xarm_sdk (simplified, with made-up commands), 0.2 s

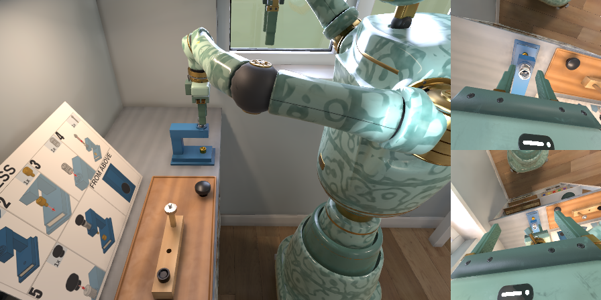R 341 -87 407, 0 0 -100, 0 100 0, 110. L 516 -73 164, 0 0 -100, -8 100 0, 42. Base. Camera 397 641 589, 5 -79 -61, -100 -7 1
right.set_servo_cartesian([341.0, -87.0, 407.0, 180.0, -0.1, -180.0])
right.set_gripper_position(850)
left.set_servo_cartesian([516.4, -73.3, 164.0, 180.0, 0.0, -175.3])
left.set_gripper_position(327)
base.move(0.0, 0.0, 0.0)

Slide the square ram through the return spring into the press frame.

right.set_servo_cartesian([340.7, -86.9, 407.1, 180.0, -0.1, -180.0])
left.set_servo_cartesian([514.0, -54.6, 193.5, 180.0, -0.1, -175.3])
left.set_gripper_position(374)
base.move(0.0, 0.1, 0.0)
